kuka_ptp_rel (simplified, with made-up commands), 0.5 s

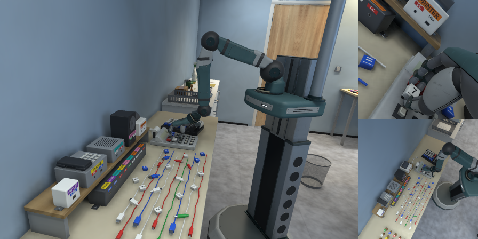R joints 25 62 124 -55 3, 499 -185 851, 21 -7 -98, 87 -44 22, 20, tips 15 26 125, 24 62 125, 6 60 125. Torso joints 776. Base. Camera 846 963 1373, -29 -90 -32, -96 29 5

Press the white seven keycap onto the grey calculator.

PTP_REL {A1 0.08, A2 -0.90, A3 1.06, A4 -0.04, A5 -0.38}
GRIP(39.1)
SET_thumb({thumb_x -0.2, thumb_y -11.2, thumb_z 0.7})
SET_index({index_x 0.1, index_y 12.2, index_z 0.5})
SET_middle({middle_x 0.0, middle_y 14.5, middle_z 0.0})
